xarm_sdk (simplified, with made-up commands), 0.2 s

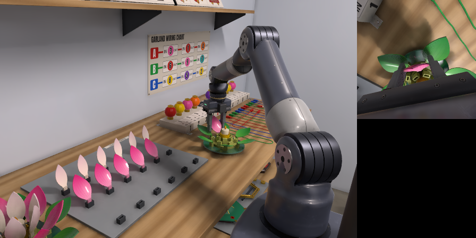R 486 -412 64, -2 0 -100, -50 -87 1, 52. Base. Camera -26 664 525, 51 -79 -34, -83 -56 4
arm.set_servo_cartesian([486.0, -411.7, 64.4, 179.3, 0.7, -29.7])
arm.set_gripper_position(403)
base.move(0.0, 0.0, 0.0)

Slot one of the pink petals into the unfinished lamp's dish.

arm.set_servo_cartesian([486.0, -410.8, 64.0, 179.4, 0.7, -29.7])
arm.set_gripper_position(471)
